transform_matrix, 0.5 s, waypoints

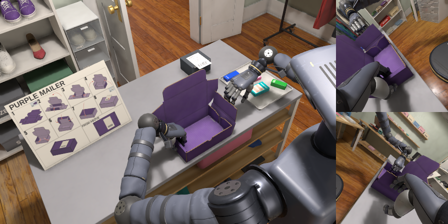R 518 -173 108, -2 29 -96, -5 95 29, 52, tips 15 14 124, 21 80 125, 4 83 125, -12 80 122, -28 82 109. L 508 134 32, 0 4 -100, -4 100 4, 4, tips 17 -40 122, 22 -58 124, 4 -59 124, -12 -59 121, -27 -58 109. Base. Camera -120 448 988, 62 -29 -73, -50 -86 -8
right matrix: -0.999 -0.048 -0.019 0.518 -0.052 0.955 0.293 -0.173 0.004 0.293 -0.956 0.108; gripper: 0.052; thumb: 0.015 0.014 0.124; index: 0.021 0.080 0.125; middle: 0.004 0.083 0.125; ring: -0.012 0.080 0.122; little: -0.028 0.082 0.109
left matrix: -0.999 -0.038 0.001 0.508 -0.038 0.998 0.043 0.134 -0.003 0.042 -0.999 0.032; gripper: 0.004; thumb: 0.017 -0.040 0.122; index: 0.022 -0.058 0.124; middle: 0.004 -0.059 0.124; ring: -0.012 -0.059 0.121; little: -0.027 -0.058 0.109
base: 0.000 0.000 0.000

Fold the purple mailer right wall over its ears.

right matrix: -0.999 -0.049 -0.009 0.514 -0.050 0.983 0.177 -0.102 0.000 0.177 -0.984 0.114; index: 0.021 0.079 0.125
left matrix: -0.999 -0.041 -0.003 0.508 -0.041 0.998 0.050 0.134 0.001 0.050 -0.999 0.025; gripper: 0.001; thumb: 0.019 -0.068 0.108; index: 0.021 -0.046 0.120; middle: 0.005 -0.054 0.122; ring: -0.012 -0.056 0.119; little: -0.027 -0.057 0.109
